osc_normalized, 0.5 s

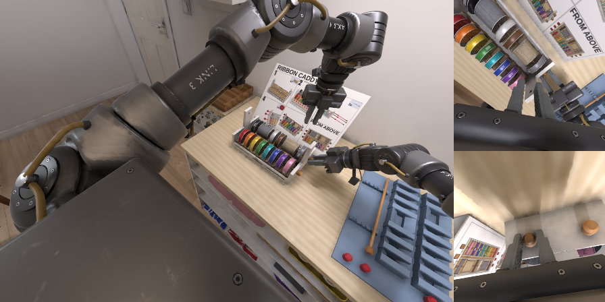R 668 48 55, 7 69 -72, -100 10 0, 24. L 664 124 233, 0 0 -100, 49 -87 0, 18. Base. Head 40 50. Camera 109 50 627, 49 41 -77, 64 -77 0

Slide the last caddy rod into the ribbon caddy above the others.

[-0.009, -0.119, 0.024, -0.007, -0.013, 0.000, 0.39, 0.000, 0.000, 0.000, 0.000, 0.000, 0.000, 0.68, 0.000, 0.000, 0.000, 0.000, 0.000]
